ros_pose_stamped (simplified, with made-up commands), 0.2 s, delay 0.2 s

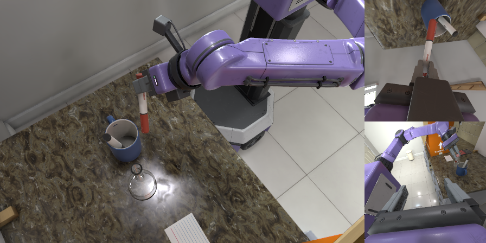R 352 -100 346, 5 91 -42, 100 -6 -2, 94. L 597 204 211, 36 -57 -74, 91 5 41, 15. Camera 745 528 754, -27 -35 -90, -82 58 3
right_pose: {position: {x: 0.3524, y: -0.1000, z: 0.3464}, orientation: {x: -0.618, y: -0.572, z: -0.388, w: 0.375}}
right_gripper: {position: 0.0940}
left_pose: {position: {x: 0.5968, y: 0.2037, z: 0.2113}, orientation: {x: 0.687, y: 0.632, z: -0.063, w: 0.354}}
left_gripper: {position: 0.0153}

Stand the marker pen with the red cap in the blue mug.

right_pose: {position: {x: 0.3523, y: -0.0999, z: 0.3465}, orientation: {x: -0.618, y: -0.572, z: -0.388, w: 0.375}}
left_pose: {position: {x: 0.6329, y: 0.2139, z: 0.2299}, orientation: {x: 0.542, y: 0.700, z: -0.134, w: 0.446}}
left_gripper: {position: 0.0010}
